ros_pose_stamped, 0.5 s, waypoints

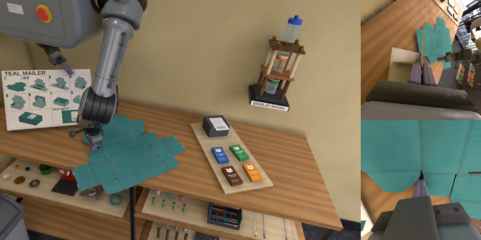R 74 -31 14, 10 16 -98, -55 -82 -19, 0. L 334 239 251, -9 -71 -70, -77 -40 50, 9. Base. Camera -681 -597 836, 81 16 -57, 26 -96 10
right_pose: {position: {x: 0.0738, y: -0.0315, z: 0.0143}, orientation: {x: -0.952, y: 0.290, z: -0.027, w: 0.091}}
right_gripper: {position: 0.0000}
left_pose: {position: {x: 0.3344, y: 0.2392, z: 0.2515}, orientation: {x: 0.826, y: -0.411, z: 0.125, w: 0.365}}
left_gripper: {position: 0.0089}
base: {forward: 0.0000, left: 0.0000, turn_left: 0.000}

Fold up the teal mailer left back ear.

right_pose: {position: {x: 0.0987, y: -0.0612, z: 0.0126}, orientation: {x: -0.977, y: 0.195, z: -0.019, w: 0.087}}
right_gripper: {position: 0.0001}
left_pose: {position: {x: 0.3485, y: 0.2427, z: 0.2441}, orientation: {x: 0.806, y: -0.454, z: 0.110, w: 0.364}}
left_gripper: {position: 0.0000}
base: {forward: -0.0001, left: 0.0000, turn_left: 0.000}
